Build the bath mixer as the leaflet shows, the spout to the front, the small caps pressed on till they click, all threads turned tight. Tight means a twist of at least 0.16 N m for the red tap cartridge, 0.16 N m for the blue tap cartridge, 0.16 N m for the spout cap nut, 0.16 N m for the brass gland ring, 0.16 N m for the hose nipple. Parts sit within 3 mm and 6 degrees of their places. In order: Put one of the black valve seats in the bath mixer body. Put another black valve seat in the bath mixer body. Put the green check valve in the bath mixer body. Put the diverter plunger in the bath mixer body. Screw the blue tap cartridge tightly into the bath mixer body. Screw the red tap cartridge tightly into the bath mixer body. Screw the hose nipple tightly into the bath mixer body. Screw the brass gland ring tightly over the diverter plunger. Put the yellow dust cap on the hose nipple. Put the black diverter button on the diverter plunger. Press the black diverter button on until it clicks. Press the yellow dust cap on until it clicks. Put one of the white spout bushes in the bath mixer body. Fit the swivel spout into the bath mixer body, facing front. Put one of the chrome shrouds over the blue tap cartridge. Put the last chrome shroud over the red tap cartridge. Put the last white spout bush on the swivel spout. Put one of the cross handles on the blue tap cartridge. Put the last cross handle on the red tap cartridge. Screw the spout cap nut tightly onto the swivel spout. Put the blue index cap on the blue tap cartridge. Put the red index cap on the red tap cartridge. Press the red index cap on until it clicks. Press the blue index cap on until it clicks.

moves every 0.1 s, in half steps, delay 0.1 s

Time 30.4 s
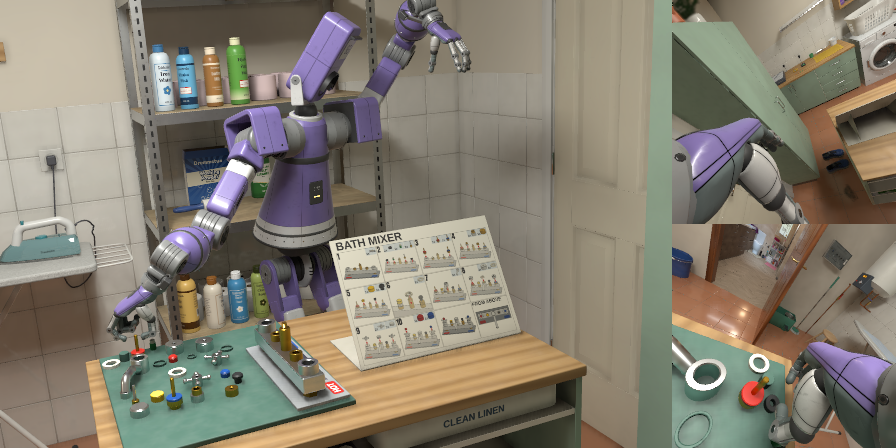C515 R370669651500600500400500491019t517523606i517571608m506544574r490540566e406622729 L579526792500600500436500577096t515512623i521394624m504394625r487393622e552513875

hold
hold
R502512499
R502526499
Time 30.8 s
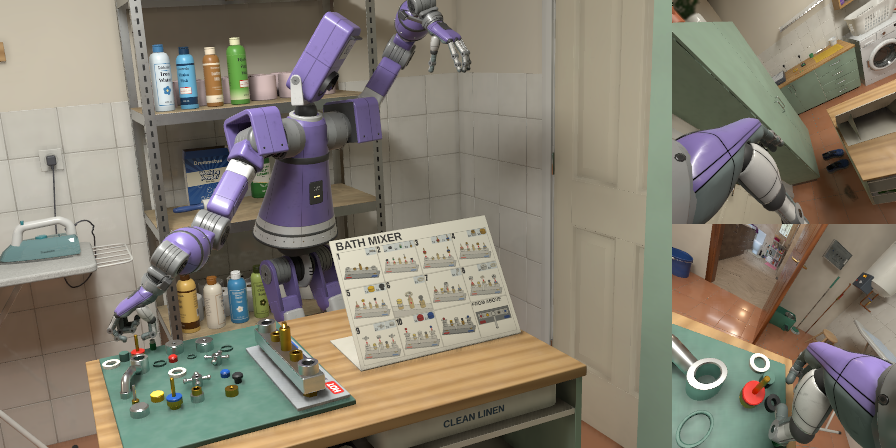C515 R370669651500600500400500491019t517523606i517571608m506544574r490540566e406622729 L579526792500600500436500577096t515512623i521394624m504394625r487393622e552513875

R502532499
R502532499
R502524499
R500514500t500503500i500497500
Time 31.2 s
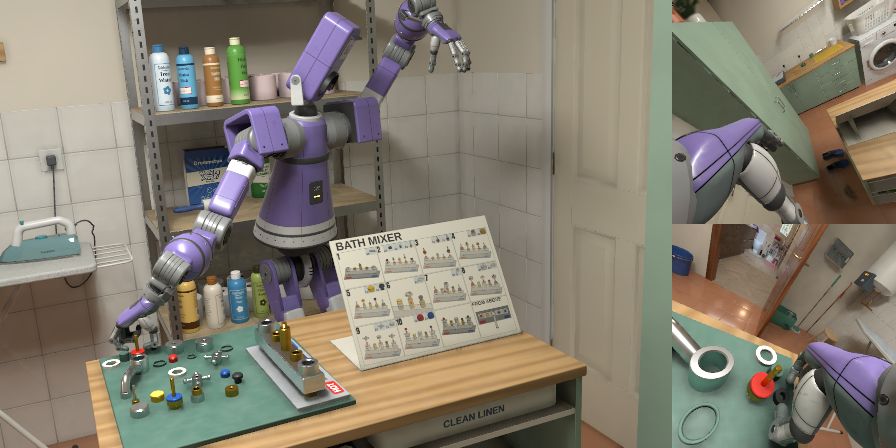C515 R371676651500600500400500491019t517523606i517571608m506544574r490540566e408622728 L579526792500600500436500577096t515512623i521394624m504394625r487393622e552513875

R500506500t501505500i501494500
R500504500
Ri501494500
Ri500494500
